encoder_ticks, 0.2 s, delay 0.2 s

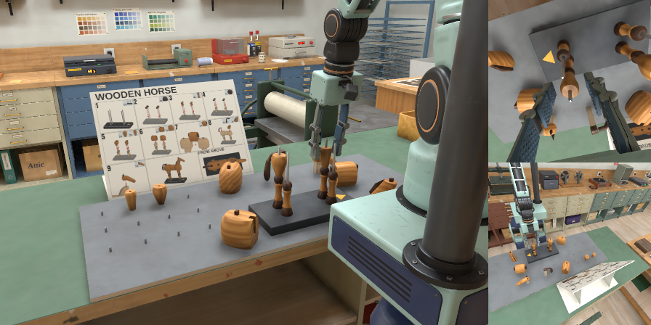R joints 26 10 20 133 -6 30 -2, 402 -42 160, 14 0 -99, 0 100 0, 49. Torso joints 431. Base. Camera -340 495 479, 85 -37 -37, -41 -91 -2
2344,2167,2278,3558,1984,2385,2030,49,431,0,0,2048

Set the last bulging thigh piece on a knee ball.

2343,2110,2294,3513,2025,2488,2015,49,431,0,0,2048
